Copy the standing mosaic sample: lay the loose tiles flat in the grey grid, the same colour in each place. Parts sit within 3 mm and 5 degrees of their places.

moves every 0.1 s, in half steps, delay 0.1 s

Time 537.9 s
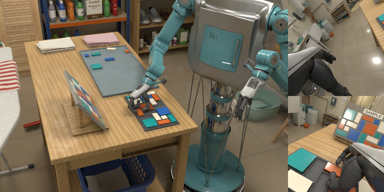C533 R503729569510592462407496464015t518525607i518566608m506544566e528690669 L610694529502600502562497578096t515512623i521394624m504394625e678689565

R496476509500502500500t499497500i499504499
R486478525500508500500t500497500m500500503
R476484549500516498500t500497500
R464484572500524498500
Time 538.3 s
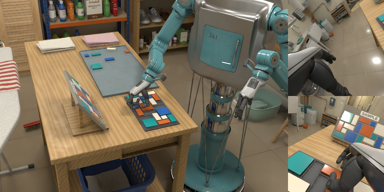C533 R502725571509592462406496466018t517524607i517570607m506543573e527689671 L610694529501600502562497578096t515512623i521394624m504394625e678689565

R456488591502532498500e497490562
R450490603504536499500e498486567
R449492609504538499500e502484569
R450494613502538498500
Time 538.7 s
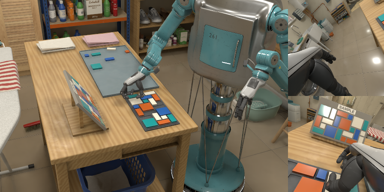C533 R491722592501592462400497491019t517523607i517571607m506544574e527687687 L610694529501600502562497578096t515512623i521394624m504394625e678689565

R451496613502538498500
R453496612504538497500
R454498614504540497500e513476561
R456498616502540500500e513474559
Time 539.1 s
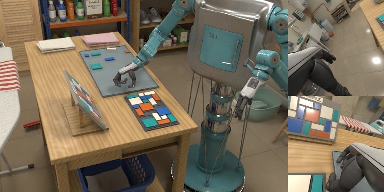C533 R482721613494593463401499515019t517523607i517571607m506544574e529683698 L610694529501600502562497578096t515512623i521394624m504394625e678689565

R458500615504538499500
R460500615504538497500
R462500617504538497500
R464502616502538500500e526478540
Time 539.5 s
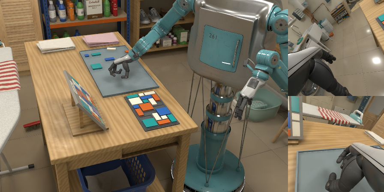C533 R473721637485593467409500542019t517523607i517571607m506544574e533678710 L610694529501600502562497578096t515512623i521394624m504394625e678689565

R466504616502538500500e525480536
R467504618504540499500e525484528
R469504618504540497500e524490522
R471506617504538497500e524490520
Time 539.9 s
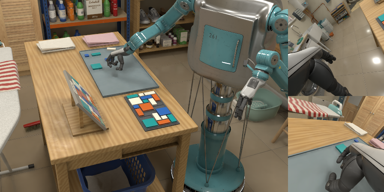C533 R465721662478594474424501565019t517523607i517571607m506544574e538674718 L610694529501600502562497578096t515512623i521394624m504394625e678689565

R473508619504538497500e521492516
R475508620504538499500e517494513
R478510612502536500500e512496510
R481510597502532500500e505498505
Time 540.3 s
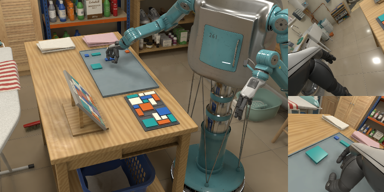C533 R459723688474595482445501584019t517523607i517571607m506544574e543672721 L610694529501600502562497578096t515512623i521394624m504394625e678689565

R485512576502524500500e502498502
R492516556502518500500
R496514533502510500500
R496506513502504500500
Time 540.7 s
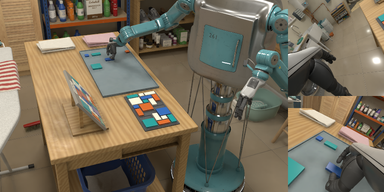C533 R456725705471595488462501592019t517523607i517571607m506544574e544672722 L610693529501600502562497578096t515512623i521394624m504394625e678689565

R498502502
R500500500
hold
R500502500
R500516498
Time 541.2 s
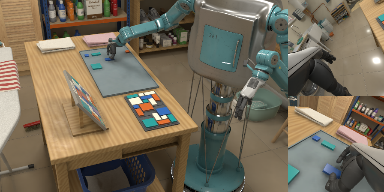C533 R455726707471595489463500593019t517523607i517571607m506544574e544672722 L610694529502600502562497578096t515512623i521394624m504394625e678689565

R500528498500502500500t500503500i500497500
R502524500t501505500i501495500
hold
R500502500t500503500i500495500
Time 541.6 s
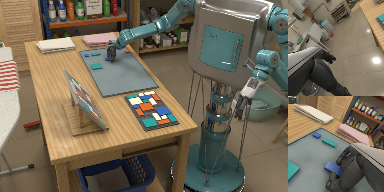C533 R455731707471595489464500593014t517526607i517567607m506544574e544674720 L609694529502600502562497578096t515512623i521394624m504394625e678689565

Rt500502500i500495500
hold
Rt500499499i500499499
R500502500t500502498i501497498m500500498
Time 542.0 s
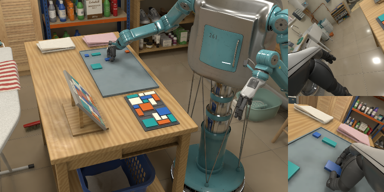C533 R455731707471595489464500593011t517527607i518564608m506544574e544674720 L610694529501600502562497578096t515512623i521394624m504394625e678689565

R500500500t500505497i501495497m500500497
R500486500i501496498m500500497
R502470498t500506498i501493498m500500497
R507468484500496500500m500500497e500490510
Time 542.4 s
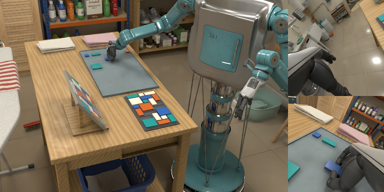C533 R455729707471595489464500593010t518528606i518564607m506544571e544673721 L610694529502600502562497578096t515512623i521394624m504394625e678689565

R517476462500492500500i501492497m500500497e501494506
R529482436500488500500m500500497e504502499
R539484414500484500500e505508493
R546486396500478500500m500500497e502512489
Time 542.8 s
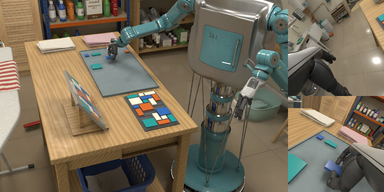C533 R459724699472595488459500591010t517528607i518564608m507544567e544672722 L610694529502600502562497578096t515512623i521394624m504394625e678689565

R549490387500474498500e497514486
R550492383500470498500e491514483
R550494383500468500500m500501498e486514480
R550494383498464500500e484514479
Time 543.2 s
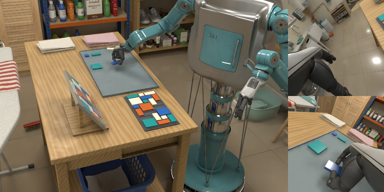C533 R469722676474595483444499583010t517528607i518564608m507544564e544675719 L610694529502600502562497578096t515512623i521394624m504394625e678689565

R550496385498460498500e481516475
R550498387500456498500e478516471
R549500387500454498500e476514470
R547500390498452498500e474512470
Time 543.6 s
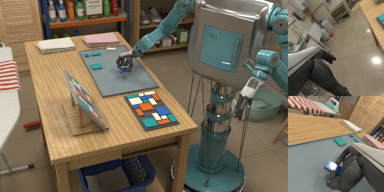C533 R480721652480595477423499563011t517528607i518564608m507545563e540679713 L610694529502600502562497578096t515512623i521394624m504394625e678689565

R545500392498448500500e472510471
R542500399500446500500e470508471
R539502403500444498500e471504473
R536502410498442498500e469498475
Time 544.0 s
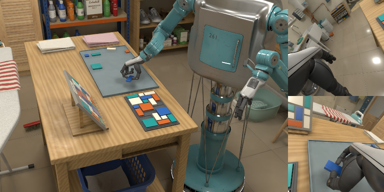C533 R490721629490595471405499531011t517528607i518564608m507545563e534681706 L610694529502600502562497578096t515512623i521394624m504394625e678689565

R535504414498442498500e467496477
R532504421498442498500e465492478
R529504426500442500500e462488479
R524504433500442500500
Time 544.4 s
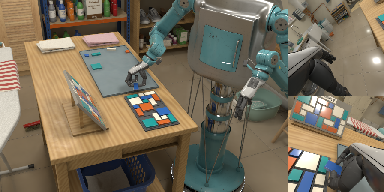C533 R499721610503595470400500490011t517528607i518564608m507545563e527681701 L610694529502600502562497578096t515512623i521394624m504394625e678689565

R523504437498442498500
R522504441498444498500
R520504443500444498500
R519504446500442498500
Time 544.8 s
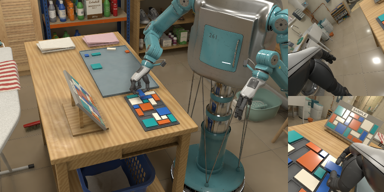C533 R505722597515595474413500451011t517528607i518564608m507545563e519678696 L610694529502600502562497578096t515512623i521394624m504394625e678689565

R517502448498442498500
R516502452498442498500
R514504457500442498500
R511504459500444500500
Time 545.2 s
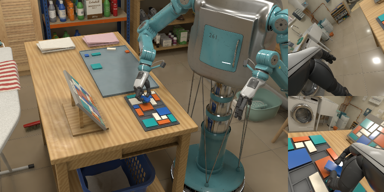C533 R509723586525595482441500419011t517528607i518564608m507545563e511674688 L610694529502600502562497578096t515512623i521394624m504394625e678689565

R511504459498444498500
R511504461498444498500
R512504463500444500500
R512504467500442500500
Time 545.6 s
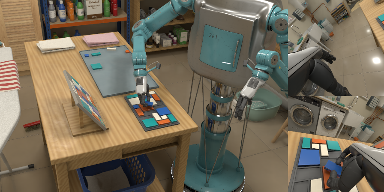C533 R512725578530595494479500402011t517528607i518564608m507545563e504670677 L610694529502600502562497578096t515512623i521394624m504394625e678689565

R511504470500444498500
R509504474498450498500
R508506478498456500500
R507508484500466500500
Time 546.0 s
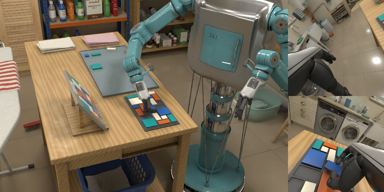C533 R515726572531595507522500402011t517528607i518564608m507545563e503669660 L610694529502600502562497578096t515512623i521394624m504394625e678689565

R504508489500476500500
hold
R500502500
R500500500500500502500
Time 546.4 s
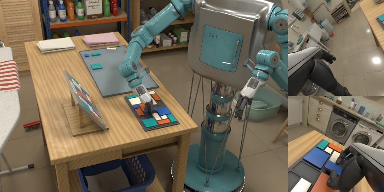C533 R516727570529595511536500407011t517528607i518564608m507545563e504669655 L610694529502600502562497578096t515512623i521394624m504394625e678689565

R500500500
hold
R500502500500500498500
R498506500499500494500
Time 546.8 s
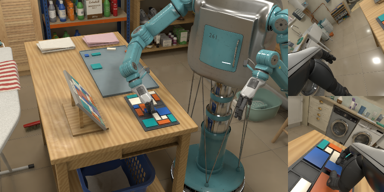C533 R516727570528595511536500407011t517528607i518564608m507545563e504669655 L610694529502600502562497578096t515512623i521394624m504394625e678689565

R498508500499500494500
R500508500
R500508500t500502499i501496498
R500506500t501500500i500499500
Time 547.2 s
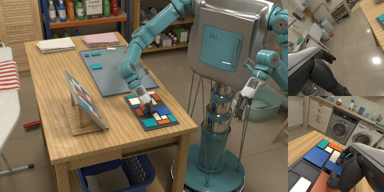C533 R516728570532594511536498407011t517528607i518564608m507545563e505670654 L610694529502600502562497578096t515512623i521394624m504394625e678689565

R500504500t500499500i500501500
Rt500498500i500502500
Rt499497500i500503500
hold
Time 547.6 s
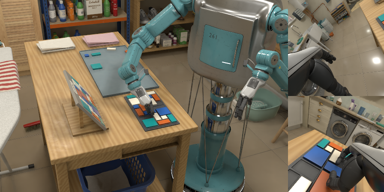C533 R516729570531594511536498407012t518527607i518565608m507545563e505670654 L610694529502600502562497578096t515512623i521394624m504394625e678689565

R500494502
R500484502
R498480500500506500500t499497500i499504500m500499504
R498488500500514500500i499504499m500499506
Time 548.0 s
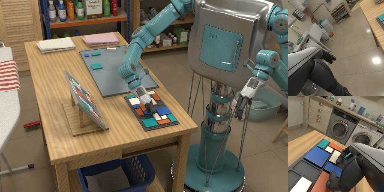C533 R516728570531594511536499407016t517525607i518567608m507545563e505670655 L610694529502600502562497578096t515512623i521394624m504394625e678689565

R500496502500526498500m500500506
R499498504500540500500m500500506
R497496507500548500500m500500505
R498496509500554500500m500500504
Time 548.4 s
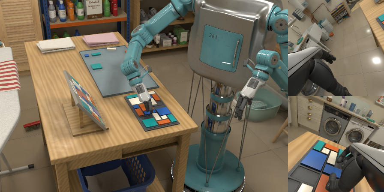C533 R516726571533594505518499402020t516523607i517571607m507544570e504670661 L610694529501600502562497578096t515512623i521394624m504394625e678689565

R498496509500558498500
R496496511500558498500
R495496515500558500500
R495496517502558500500
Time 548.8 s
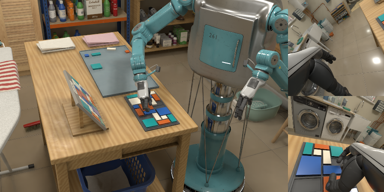C533 R515725572533594492478499402020t516522607i517571607m507544574e505672672 L610694529501600502562497578096t515512623i521394624m504394625e678689565

R493496520502560500500
R489496520500560500500
R488498525500560500500
R487498529500558500500
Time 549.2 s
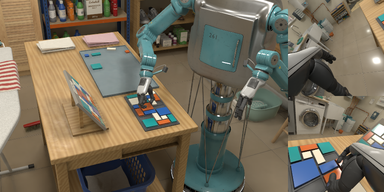C533 R513724576527594479439500420020t516522607i517571607m507544574e512678679 L610694529501600502562497578096t515512623i521394624m504394625e678689565

R485498531502558500500
R484498535502560500500
R483498540502560502500e541526503
R482498544502558502500
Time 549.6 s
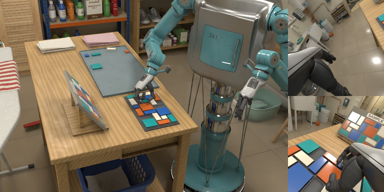C533 R509723582516594470412500453020t516522607i517571607m507544574e522685682 L610694529501600502562497578096t515512623i521394624m504394625e678689565

R476498547502558500500
R473498554504558499500
R471498562504558499500
R468498569502560500500e525512506
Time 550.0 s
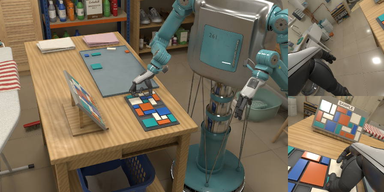C533 R504722592503594467400500494020t516522607i517571607m507544574e530689682 L610694529501600502562497578096t515512623i521394624m504394625e678689565

R463498576502558500500e518506509
R457498585504558499500
R450498595504556499500
R447500601504552499500
